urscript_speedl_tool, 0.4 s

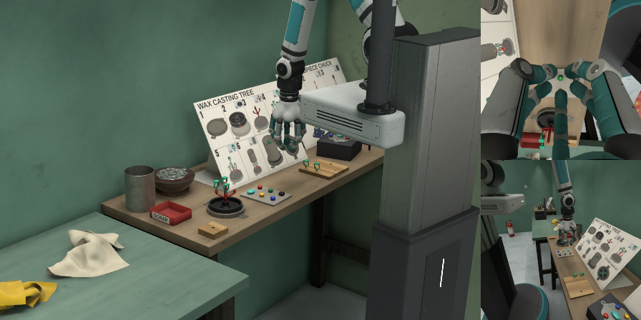R 153 714 2084, 0 100 7, -3 7 -100, 26, tips 0 -21 147, 20 -6 146, 12 17 147, -12 17 147, -19 -6 147. Base. Camera 865, 0 35 94, 100 -1 0

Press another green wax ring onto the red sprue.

speedl(in_tool([0.144, -0.172, 0.069, -0.01, 0.07, 0.88]), a=5)
rq_move(214)
set_thumb([0.000, 0.000, 0.000])
set_index([0.000, 0.000, 0.000])
set_middle([0.000, 0.000, 0.000])
set_ring([0.000, 0.000, 0.000])
set_little([0.000, 0.000, 0.000])
set_base([0.000, 0.000, 0.000])
